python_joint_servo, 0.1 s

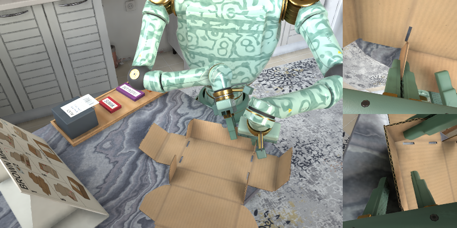R joints 61 11 -82 113 45 -98 28, 454 92 34, 55 38 -75, 82 -5 57, 36. L joints 80 29 -72 84 141 -140 105, 488 163 53, -40 3 -91, -7 -100 0, 2. Torso joints 212. Base. Camera 1196 124 752, -72 -24 -65, -28 96 -5
right.servo_j([1.070, 0.187, -1.425, 1.980, 0.784, -1.718, 0.493])
right.gripper.move(0.036)
left.servo_j([1.401, 0.502, -1.261, 1.474, 2.468, -2.445, 1.837])
left.gripper.move(0.002)
torso.move(0.212)
base.move(0.000, 0.000, 0.000)

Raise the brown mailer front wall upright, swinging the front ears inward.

right.servo_j([1.071, 0.187, -1.424, 1.980, 0.786, -1.720, 0.493])
right.gripper.move(0.000)
left.servo_j([1.384, 0.500, -1.257, 1.468, 2.456, -2.441, 1.828])
left.gripper.move(0.000)
